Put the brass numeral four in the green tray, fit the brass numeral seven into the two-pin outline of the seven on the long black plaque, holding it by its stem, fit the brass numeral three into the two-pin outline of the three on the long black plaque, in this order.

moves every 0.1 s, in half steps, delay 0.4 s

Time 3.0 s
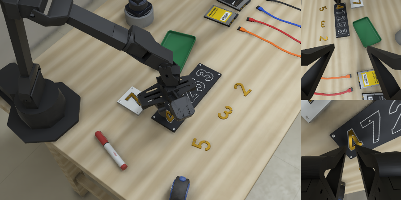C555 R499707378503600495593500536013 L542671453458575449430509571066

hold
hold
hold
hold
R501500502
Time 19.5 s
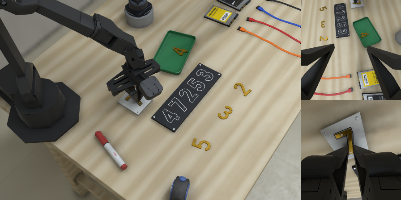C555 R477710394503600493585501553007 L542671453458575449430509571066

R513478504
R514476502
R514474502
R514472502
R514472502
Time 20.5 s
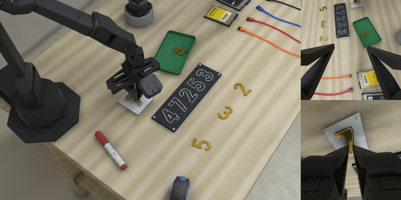C555 R476708394503600493585501553007 L542671453458575449430509571066

hold
R525476499
R541470496501500496500
R571466493499500498500
R597472490
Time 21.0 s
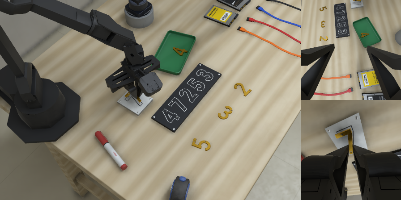C555 R476706394503600493585501553007 L542671453458575449430509571066

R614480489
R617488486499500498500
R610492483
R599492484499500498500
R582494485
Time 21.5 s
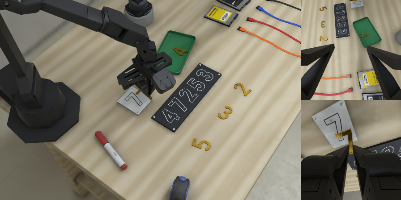C555 R487702393503600492585502553007 L542671453458575449430509571066

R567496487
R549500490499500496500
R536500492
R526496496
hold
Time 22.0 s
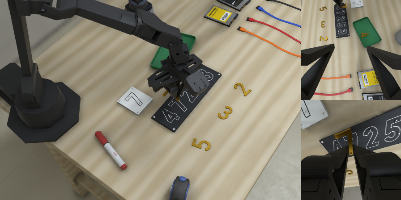C555 R504703390502600492584502554007 L542671453458575449430509571066

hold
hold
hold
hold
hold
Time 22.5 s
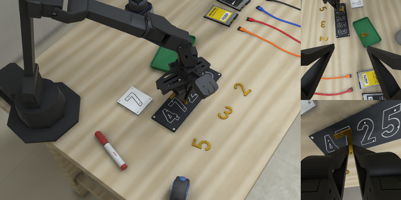C555 R509704389502600492584503553007 L542671453458575449430509571066

R507496498502500494500
R502504499
R501512498504500495500
R499514498
R500512494503500497500
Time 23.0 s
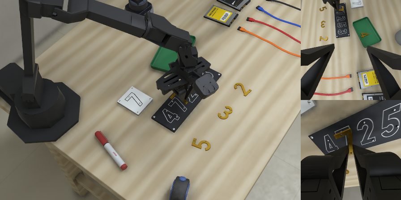C555 R509704389502600492584503553007 L542671453458575449430509571066

R500508492
R500506492
hold
hold
R501498496
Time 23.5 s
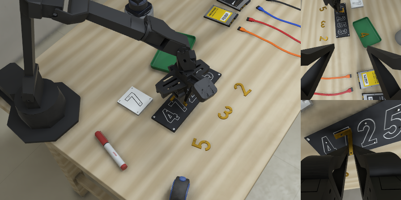C555 R509707389504600493584500554007 L542671453458575449430509571066

hold
hold
R501498498499500498500
hold
R502496499
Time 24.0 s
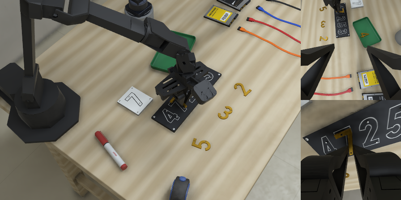C555 R509708388504600494584500554007 L542671453458575449430509571066

hold
hold
R502496501
R502498501
R502500501
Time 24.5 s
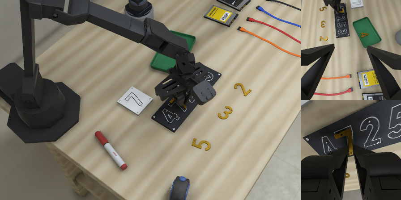C555 R509708388504600493584500554007 L542671453458575449430509571066

R502500501
hold
hold
R502498501
hold
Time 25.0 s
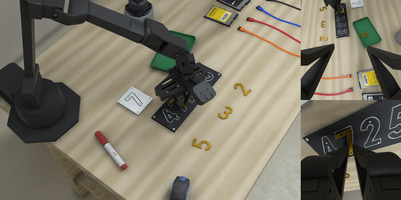C555 R509709388505600493584500554007 L542671453458575449430509571066

hold
hold
hold
R504498501
R504500501
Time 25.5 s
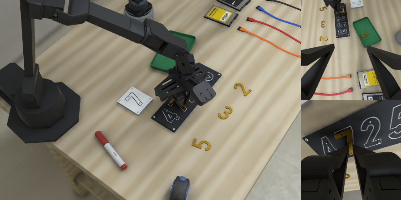C555 R509709388505600493584500554007 L542671453458575449430509571066

hold
hold
hold
hold
hold
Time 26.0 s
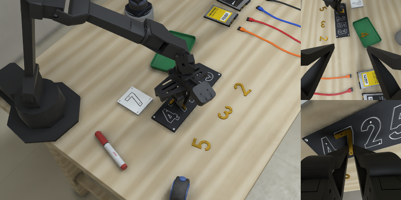C555 R509709388504600493584500554007 L542671453458575449430509571066

hold
hold
R506496502
R508498502
hold
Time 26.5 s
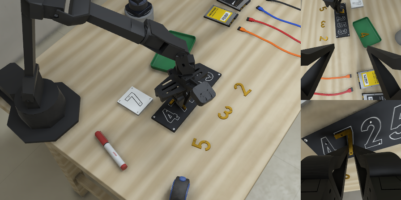C555 R509710388504600493584500554007 L542671453458575449430509571066

hold
hold
hold
hold
hold
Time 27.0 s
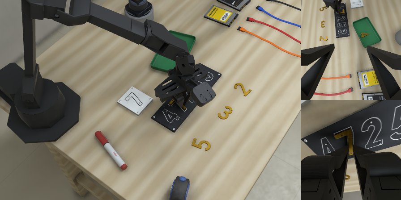C555 R509710388504600493584500554007 L542671453458575449430509571066

hold
hold
R508496502501500498510
R508496502501500498506
hold
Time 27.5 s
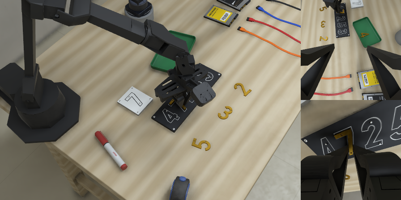C555 R509710388504600493584500554007 L542671453458575449430509571066

hold
R509496505
hold
hold
hold
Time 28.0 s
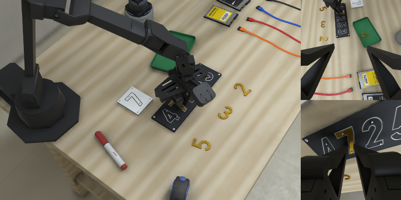C555 R508710388504600493584501554013 L542671453458575449430509571066

hold
R511486505500498494500
R513474506500498492500
R515458507
R519444506500498492540
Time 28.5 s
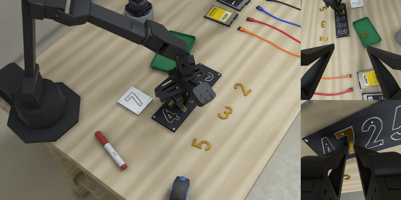C555 R508710388504600493584501554013 L542671453458575449430509571066

R541436502500494492540
R568438498500490494540
R602446496500484494535
R624464492500482494500
R629480489500480494500
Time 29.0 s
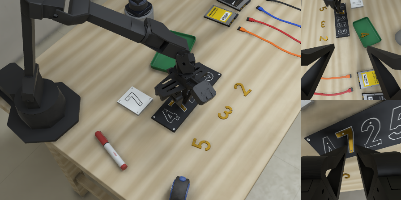C555 R509708388503600493584501554020 L542671453458575449430509571066

R621492489500482492500
R598502486500484494500
R578508484500488494500
R551512484
R529512486499496496500
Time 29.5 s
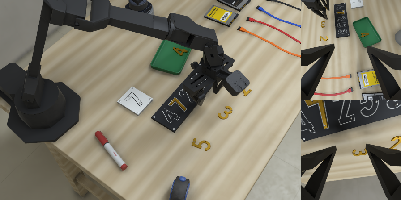C555 R529702387507600493576499565060 L542671453458575449430509571066

R517504491
hold
hold
hold
hold
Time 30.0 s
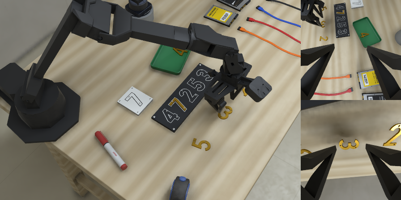C555 R539707385507600494572499570060 L542671453458575449430509571066

hold
hold
R511496491
R509508486
R505516485
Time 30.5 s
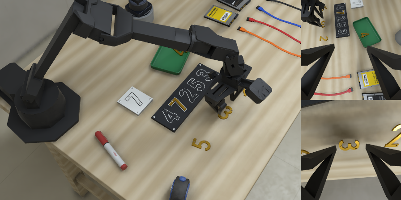C555 R539708385507600494571499570060 L542671453458575449430509571066

R500520485
R501514490
R504508493
hold
hold
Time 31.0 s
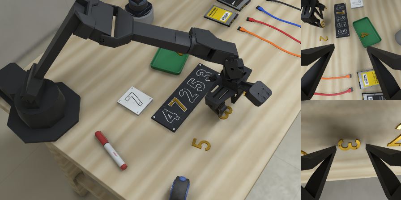C555 R540710383509599494571498570060 L542671453458575449430509571066

hold
hold
hold
hold
hold
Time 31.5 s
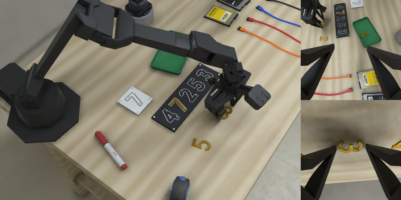C555 R540712383509599494571498570060 L542671453458575449430509571066

R504500495501498498460
R504502495501498498460
R504502495501498498460
R506502500501498496460
R506502500501500496490
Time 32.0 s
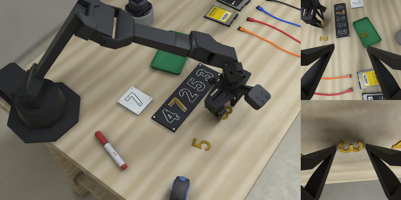C555 R540712383509599494571498570060 L542671453458575449430509571066

R504502499501500498490
R502502499501500498490
hold
hold
hold
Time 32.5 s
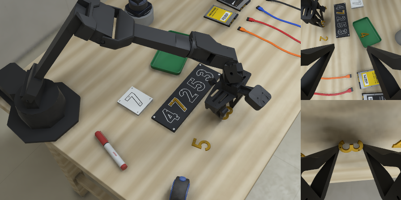C555 R540712382509599494571498571048 L542671453458575449430509571066

R504492499501500496500
R506482500500500494500
R511472499
R513462500500500492500
R513458500
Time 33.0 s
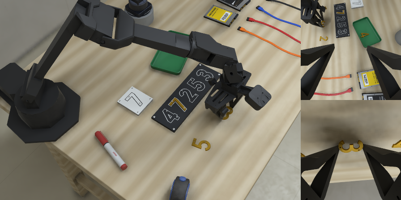C555 R540712382509599494571498571048 L542671453458575449430509571066

R513454500
R515448500
R515440500
R516434501
R516430501
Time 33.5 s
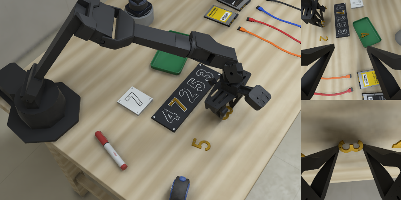C555 R540712382509599494571498570048 L542671453458575449430509571066

R516434501
hold
hold
hold
R509446511501486490500
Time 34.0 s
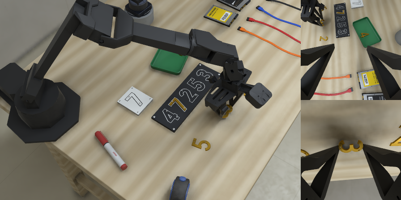C555 R539709382508599494571498570048 L542671453458575449430509571066

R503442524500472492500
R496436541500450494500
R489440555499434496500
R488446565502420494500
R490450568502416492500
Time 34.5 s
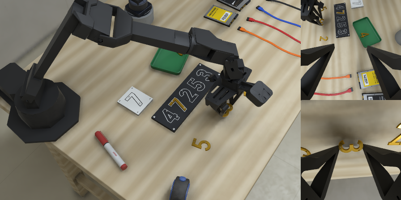C555 R540708383509599494568498573048 L542671453458575449430509571066

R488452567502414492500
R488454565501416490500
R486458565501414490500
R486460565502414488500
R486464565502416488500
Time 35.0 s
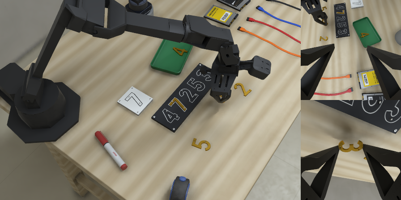C555 R537704392509600499529498596048 L542671453458575449430509571066

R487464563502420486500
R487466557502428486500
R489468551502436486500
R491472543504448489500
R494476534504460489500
